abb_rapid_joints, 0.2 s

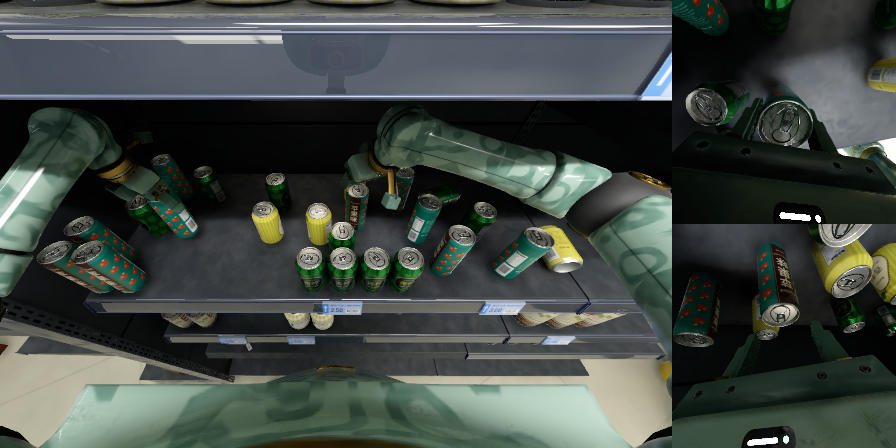R joints 76 30 -76 106 80 -91 77, 516 -56 180, 52 25 -82, -42 91 1, 71. L joints 41 53 -24 91 106 -124 35, 481 415 132, 19 -8 -98, -42 -91 0, 57. Torso joints 691. Base. Head 0 50. Camera 89 0 524, 64 0 -77, 0 -100 0
T_ROB_R: MoveAbsJ [75.6,29.7,-76.0,105.6,80.2,-90.7,76.7], vmax, fine, tool0;
T_ROB_R: g_MoveTo 71.3;
T_ROB_L: MoveAbsJ [41.3,52.9,-23.6,91.1,106.1,-124.2,35.3], vmax, fine, tool0;
T_ROB_L: g_MoveTo 57.1;
Set_torso [690.7];
Set_base [0.0,0.0,0.0];
Set_head [0.0,50.0];

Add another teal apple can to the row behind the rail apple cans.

T_ROB_R: MoveAbsJ [75.6,29.8,-76.0,105.8,80.2,-90.8,76.8], vmax, fine, tool0;
T_ROB_L: MoveAbsJ [38.1,58.2,-23.6,96.1,104.9,-121.0,53.9], vmax, fine, tool0;
T_ROB_L: g_MoveTo 47.0;
Set_base [-0.2,0.1,0.0];
Set_head [-0.1,50.0];
